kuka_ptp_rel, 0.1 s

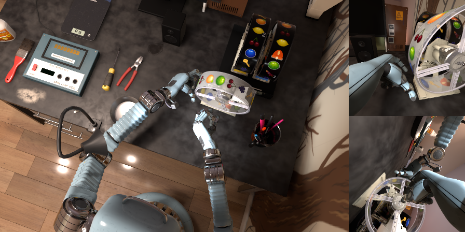R joints 10 21 -17 124 12 -41 -73, 563 -99 137, 88 -43 -22, 42 90 -8, 0, tips 17 73 126, 17 105 128, 7 68 81, -9 63 72, -20 61 62. L joints 39 21 -23 77 41 -39 41, 676 -1 53, -3 -68 -73, -100 5 0, 51, tips 16 -38 127, 16 -141 127, 7 -69 82, -9 -63 72, -20 -61 63. Torso joints 365. Camera 190 -69 1381, 25 9 -96, 33 -95 0

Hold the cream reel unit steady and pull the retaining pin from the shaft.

L: PTP_REL {A1 0.04, A2 -1.11, A3 -0.40, A4 -1.38, A5 -0.77, A6 1.12, A7 -0.11}
